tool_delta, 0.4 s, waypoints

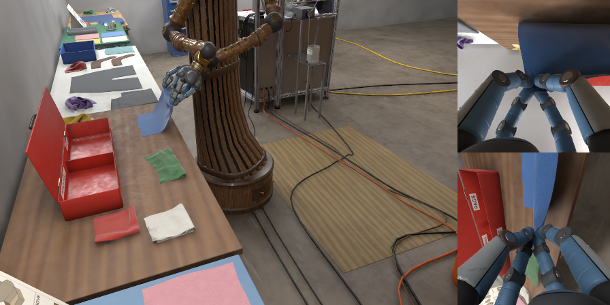R -280 603 1523, -60 75 -27, 78 46 -43, 0, tips 0 -11 182, 14 2 181, 2 8 183, -11 -3 184. L -353 606 1729, -85 37 -37, 52 66 -55, 8, tips 0 14 176, 13 1 175, -1 -13 175, -13 -1 175. Base. Camera 1599, -2 51 86, 100 3 0

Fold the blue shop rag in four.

R474474469496498495500t500522487i473498484m498471484r532503482 L468467489509487499492t500497498i497499498m501503498r504501498
